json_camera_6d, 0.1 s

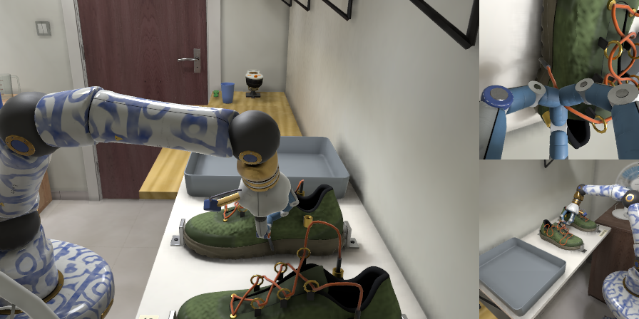R 55 112 769, 14 57 81, 21 -82 53, 0, tips 0 -5 134, 7 3 133, -7 3 134. Base. Camera 1567, 1 -93 -37
{"arm": {"position": [0.055, 0.112, 0.769], "rotation": [-0.966, -0.095, 0.239, 0.213, -0.819, 0.533], "gripper": 0.000, "thumb": [0.000, -0.005, 0.134], "index": [0.007, 0.003, 0.133], "middle": [-0.007, 0.003, 0.134]}, "base": [0.000, 0.000, 0.000]}

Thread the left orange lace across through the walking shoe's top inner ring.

{"arm": {"position": [0.047, 0.115, 0.757], "rotation": [-0.939, -0.060, 0.338, 0.267, -0.748, 0.608], "gripper": 0.011, "thumb": [0.000, 0.010, 0.122], "index": [-0.013, -0.008, 0.116], "middle": [0.013, -0.007, 0.115]}, "base": [0.000, 0.000, 0.000]}
